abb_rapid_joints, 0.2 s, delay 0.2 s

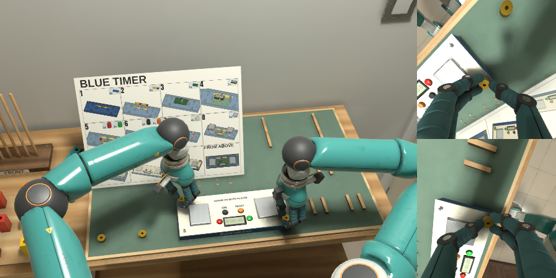R joints 102 88 -55 134 106 -94 -116, 373 -232 50, -3 -1 -100, -99 -15 3, 8, tips 0 -12 146, 12 14 147, -12 12 146. L joints 130 43 -84 91 -74 86 111, 504 3 51, -3 -2 -100, 80 60 -3, 9, tips 0 12 145, 12 -13 146, -12 -14 147. Torso joints 351. Base. Camera -124 135 985, 63 -21 -74, -31 -95 1
T_ROB_R: MoveAbsJ [101.8,87.8,-54.5,134.4,106.3,-94.3,-115.7], vmax, fine, tool0;
T_ROB_R: g_MoveTo 8.1;
T_ROB_R: Set_thumb [0.0,-12.4,145.6];
T_ROB_R: Set_index [11.5,13.5,146.7];
T_ROB_R: Set_middle [-11.5,12.1,146.2];
T_ROB_L: MoveAbsJ [129.7,43.5,-83.7,90.7,-73.7,86.0,111.4], vmax, fine, tool0;
T_ROB_L: g_MoveTo 8.6;
T_ROB_L: Set_thumb [0.0,12.4,145.1];
T_ROB_L: Set_index [11.5,-12.6,146.2];
T_ROB_L: Set_middle [-11.5,-13.9,146.8];
Set_torso [351.4];
Set_base [0.0,0.0,0.0];

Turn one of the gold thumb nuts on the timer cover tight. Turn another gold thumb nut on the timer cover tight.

T_ROB_R: MoveAbsJ [105.1,90.6,-59.0,135.0,107.0,-90.7,-64.4], vmax, fine, tool0;
T_ROB_R: g_MoveTo 0.0;
T_ROB_R: Set_thumb [0.0,1.5,139.6];
T_ROB_R: Set_index [11.5,1.4,142.7];
T_ROB_R: Set_middle [-11.5,4.8,143.3];
T_ROB_L: MoveAbsJ [127.6,41.7,-80.5,89.3,-75.9,89.9,59.3], vmax, fine, tool0;
T_ROB_L: g_MoveTo 0.0;
T_ROB_L: Set_thumb [0.0,1.7,140.1];
T_ROB_L: Set_index [11.5,-5.3,143.1];
T_ROB_L: Set_middle [-11.5,-4.9,143.8];
Set_base [-0.1,-0.2,0.0];
